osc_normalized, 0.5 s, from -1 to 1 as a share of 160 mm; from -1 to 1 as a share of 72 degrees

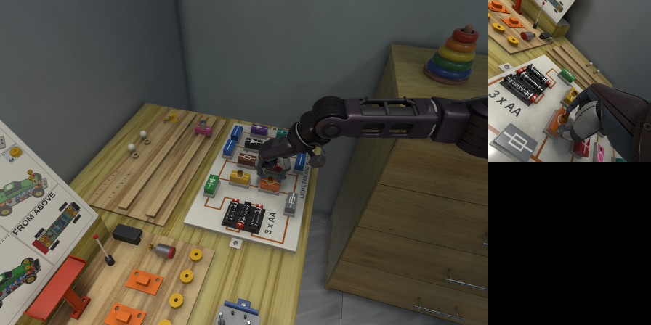R 549 -413 61, -1 0 -100, 100 1 -1, 15, tips 13 20 104, 13 59 105, 5 36 62, -9 34 55, -18 33 50. Base. Camera 482 63 568, 19 -69 -70, -96 -28 2

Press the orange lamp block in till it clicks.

[-0.013, -0.001, -0.067, 0.000, 0.000, 0.000, 0.65, -0.005, 0.004, 0.007, -0.010, 0.010, 0.005, 0.000, 0.001, -0.002, 0.002, 0.003, 0.005, -0.003, -0.001, -0.003, 0.000, 0.000, 0.000]
